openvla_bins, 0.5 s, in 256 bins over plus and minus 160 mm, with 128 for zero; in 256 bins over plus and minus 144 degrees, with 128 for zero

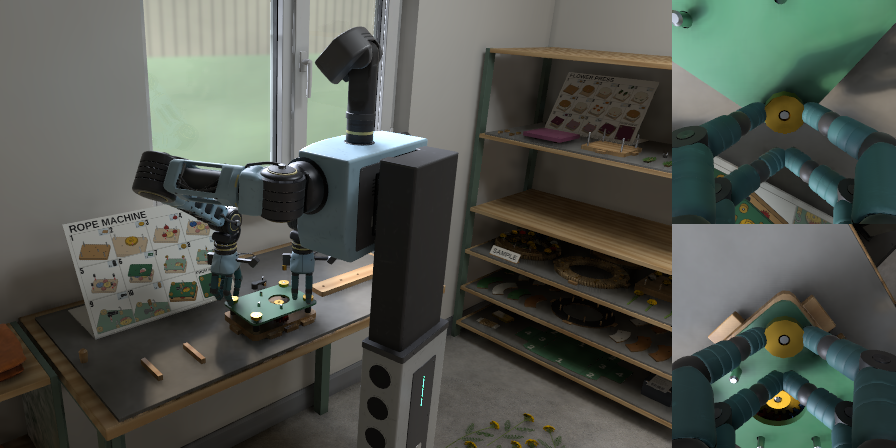R -94 196 1630, -4 94 34, 4 34 -94, 21, tips 18 -18 130, 19 19 131, -19 4 127, -19 -6 127. L -295 196 1605, -4 94 34, -19 33 -92, 22, tips 19 19 130, 19 -19 131, -19 -5 126, -19 6 127. Base. Camera 820, 4 -94 -34

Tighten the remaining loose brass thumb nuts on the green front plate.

131 130 123 129 107 120 71 128 108 135 128 156 139 128 146 137 128 109 137 129 130 123 129 107 120 73 128 147 134 128 100 139 128 111 136 128 145 135 128 128 128
